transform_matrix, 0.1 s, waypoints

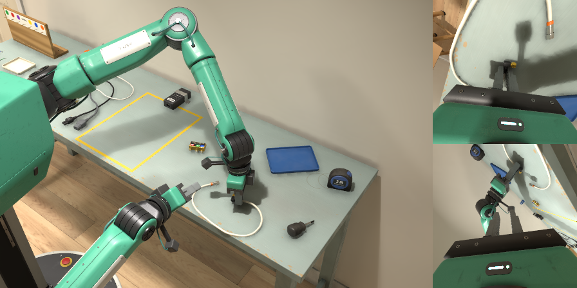R 544 212 988, 13 94 -31, -62 -16 -76, 24. L 602 380 822, 5 0 -100, -24 97 -1, 8. Camera 991 -479 1836, -36 67 -65, 88 47 -1
right matrix: 0.770 -0.625 0.128 0.544 -0.289 -0.164 0.943 0.212 -0.568 -0.764 -0.307 0.988; gripper: 0.024
left matrix: -0.971 -0.236 0.046 0.602 -0.237 0.972 0.002 0.380 -0.045 -0.009 -0.999 0.822; gripper: 0.008

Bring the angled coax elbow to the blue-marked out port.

right matrix: 0.903 -0.425 0.064 0.543 -0.190 -0.261 0.946 0.256 -0.385 -0.867 -0.317 0.968
left matrix: -0.982 -0.184 0.028 0.598 -0.186 0.979 -0.085 0.366 -0.011 -0.089 -0.996 0.872; gripper: 0.000
